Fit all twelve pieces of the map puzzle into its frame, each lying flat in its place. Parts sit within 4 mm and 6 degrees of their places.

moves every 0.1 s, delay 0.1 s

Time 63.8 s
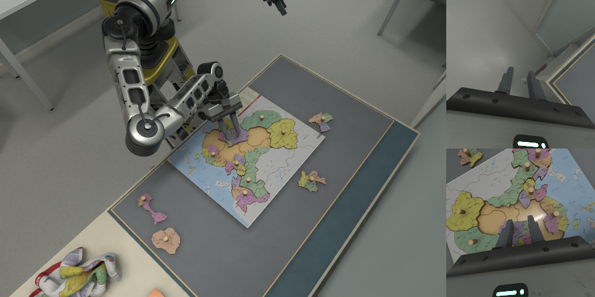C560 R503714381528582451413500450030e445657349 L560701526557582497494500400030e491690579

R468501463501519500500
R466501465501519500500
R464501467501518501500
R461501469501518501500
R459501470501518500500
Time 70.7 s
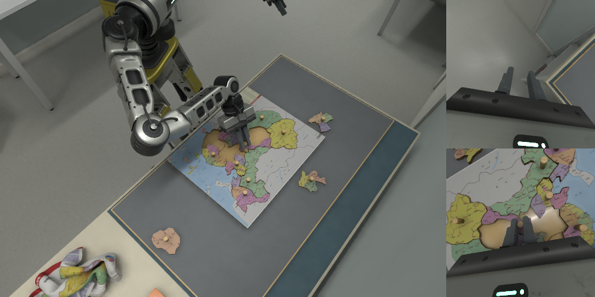C560 R517723380529585456417500444012e453662352 L560701526557582497494500400030e491690579

hold
R500500500500500500518
hold
hold
hold
R501493500
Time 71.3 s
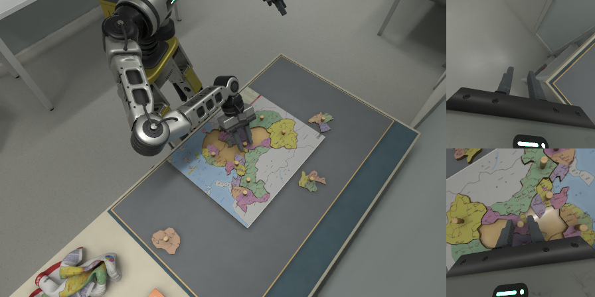C560 R517723380529585456417500444030e453662352 L560701526557582497494500400030e491690579

R503481499
R513476493499498500500
R529481483498496499500
R543489475498494499500
R548496473499492499500e511493503
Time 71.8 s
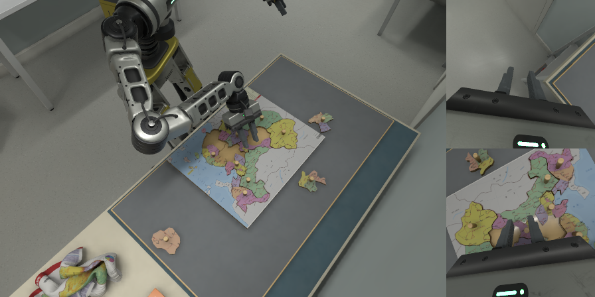C560 R525715376532584456419500441030e456658352 L560701526557582497494500400030e491690579

R549500473499492498500e514494505
R549501472498492498500
R548502473498492498500
R547502474498492498500
R541501477498493498500
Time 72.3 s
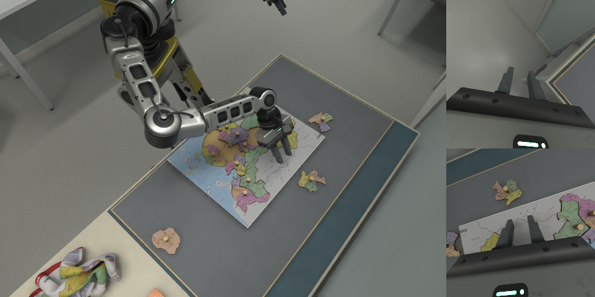C560 R551715361539582459428500430030e465657357 L560701526557582497494500400030e490690579

R533500482498495498500
R521500489499496498500
R509501495
hold
hold
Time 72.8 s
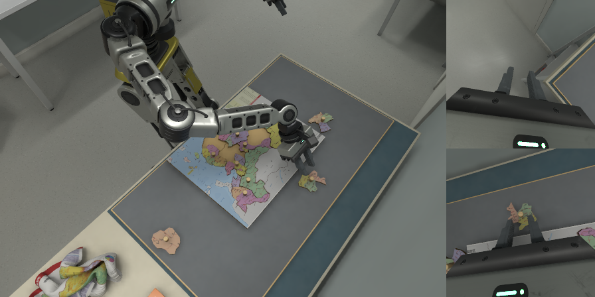C560 R563715354544581461433500425030e470657360 L560701526557582497494500400030e490690579

hold
hold
hold
R500501500
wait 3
R506510495
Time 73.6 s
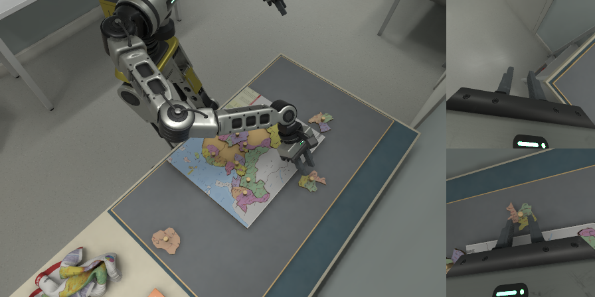C560 R563716354544580461433500425030e470658360 L560701526557582497494500400030e490690579

R511520490
R512523489
R510517491
R506510495
hold
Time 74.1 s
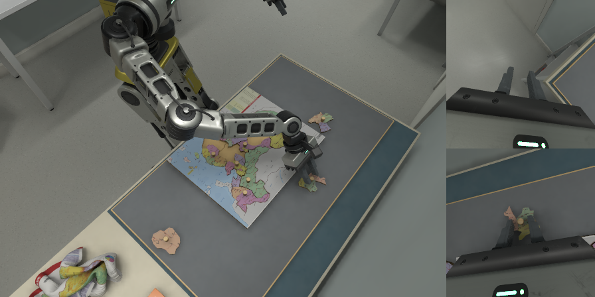C560 R568724350544581461433500425030e474662364 L560701526557582497494500400030e490690579

hold
R500499500500500500470
hold
R500500500
hold
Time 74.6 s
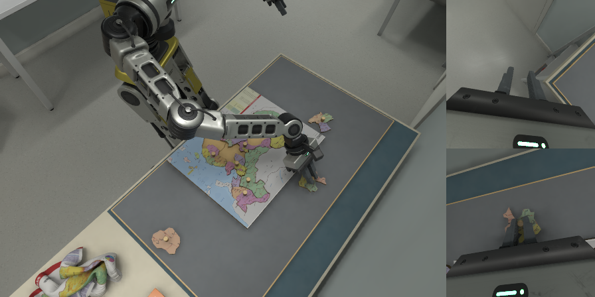C560 R568725349544581461433500425012e474662364 L560701526557582497494500400030e490690579

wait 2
R499489500
R496478502
R484473507500501500500e485484485
R469478512500503500500e476485480
R458486515500504500500
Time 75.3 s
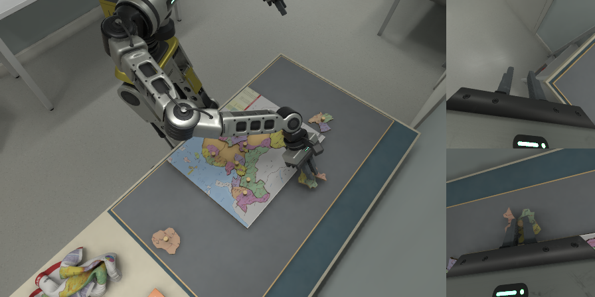C560 R565717351544580460433500426012e471658361 L560701526557582497494500400030e490690579

R454495518500504501500
R452500519500504501500
R452501519500505500500
R451501519500505500500
R451502520500504501500
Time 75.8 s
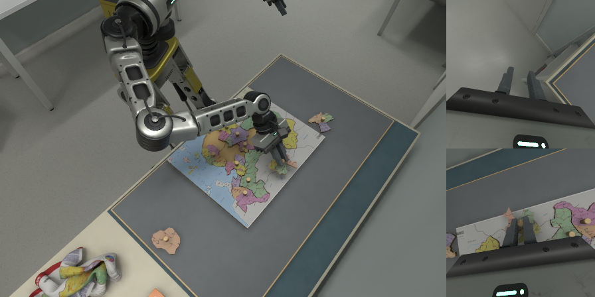C560 R539713361541580457427500431012e453656351 L560701526557582497494500400030e491690579

R451502519500504501500e477498493
R452502519500504501500e479497494
R453501519500504500500
R456502518501504500500
R465504514501504500500
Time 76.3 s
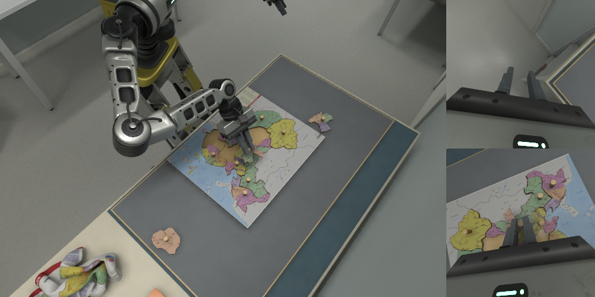C560 R514714372538580454423500436012e441656348 L560701526557582497494500400030e491690579

R476507510500503501500
R488510505
R496513502
R499514500
R500513500
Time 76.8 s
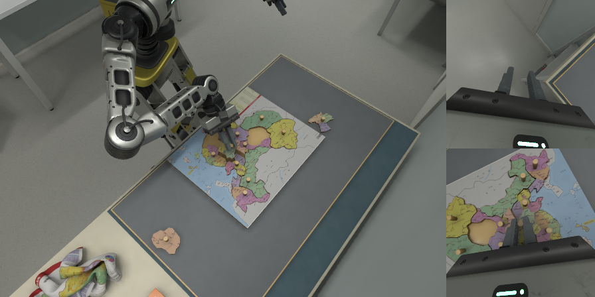C560 R505718375536581453421499439012e439659348 L560701526557582497494500400030e490690579

R500507500
hold
R500500500
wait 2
R500501499
R500502499500499500500
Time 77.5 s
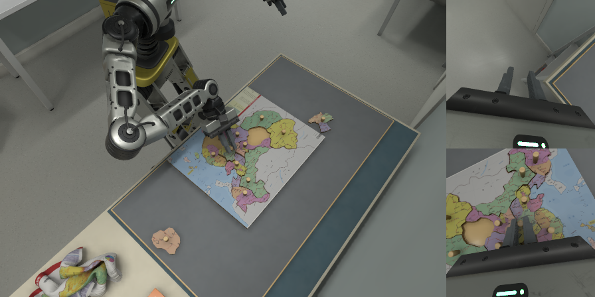C560 R505721375536581453421500439012e439660348 L560701526557582497494500400030e490690579

R500503499
R500503500
R500505500
R500505500
R500503500
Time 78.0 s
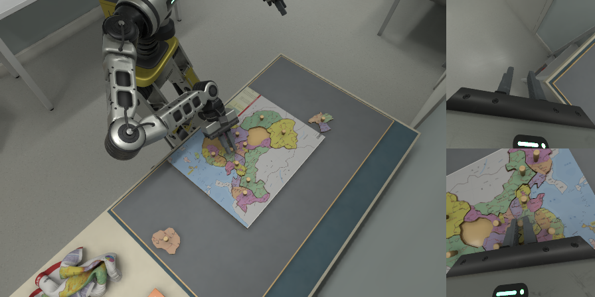C560 R505723375536581453421500438012e439660348 L560701526557582497494500400030e490690579

hold
hold
R500500500
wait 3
R500500500500500500518
hold
hold
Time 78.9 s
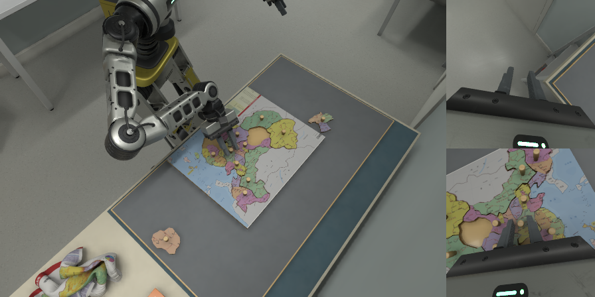C560 R505723375536580453421500438030e439660348 L560701526557582497494500400030e490690579

hold
R500496500
R500487499
R495480493500502500500
R484480479500504500500
R475486466500506500500
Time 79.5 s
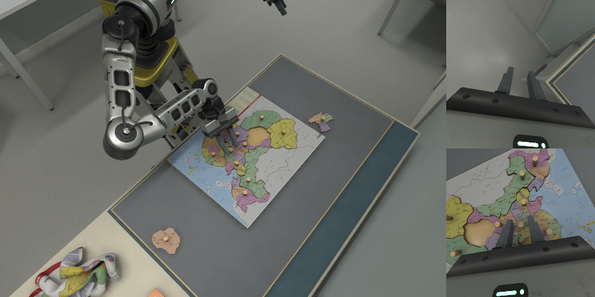C560 R503717373536581453420500440030e433656347 L560701526557582497494500400030e491690579

R470493460501507500500
R469499459501508501500
R469501458500508501500
R469501458500508500500
R468501458500508500500
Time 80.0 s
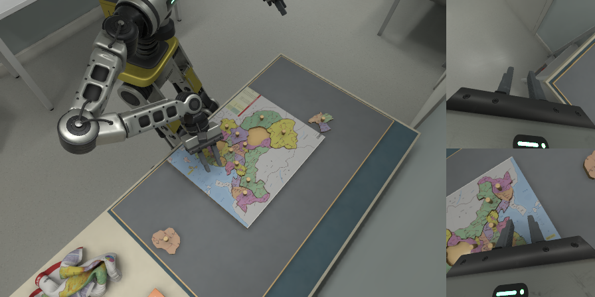C560 R487714351528581449413499451030e408648349 L560701526557582497494500400030e490690579

R468501458501508500500
R469501458501508500500
R469501458500508500500
R469502458500508500500e476493512
R469502459500507500500
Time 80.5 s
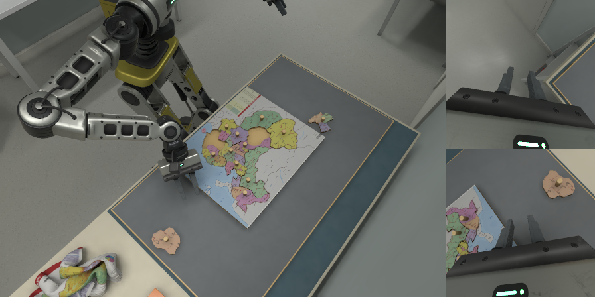C560 R471715329521581446407500464030e392641355 L560701526557582497494500400030e490690579

R470501460500507500500
R472501465501507501500
R479500472501506500500
R486500481
R493500491
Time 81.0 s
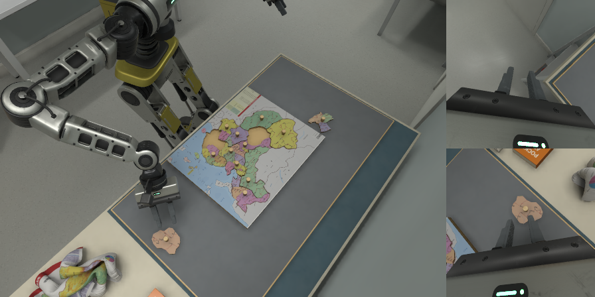C560 R457715311514582445403500476030e387638359 L560701526557582497494500400030e490690579

R498500498499501500500
hold
hold
R502510493
R504520486
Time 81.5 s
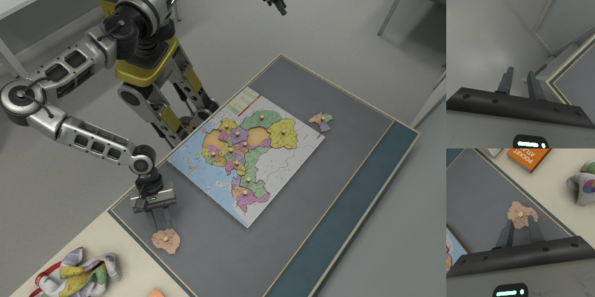C560 R456716309514582444403500476030e388639358 L560701526557582497494500400030e491690579

R504523484
R503518487
R501511493
hold
hold
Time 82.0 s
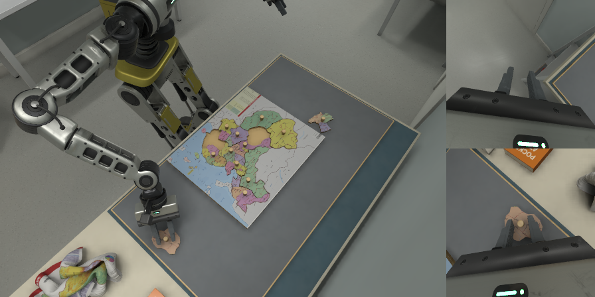C560 R457725303514582444403500476030e393641355 L560701526557582497494500400030e491690579

R500499500500500500470
hold
hold
hold
hold
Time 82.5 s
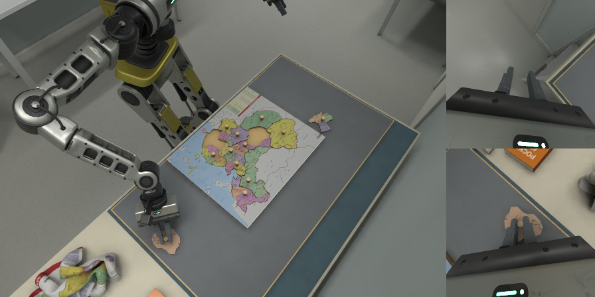C560 R457725303514582444403500476012e393641355 L560701526557582497494500400030e491690579

hold
R501488501
R503476504500498500500
R514473517500494500500
R525479531500489500500
R533488540500485500500
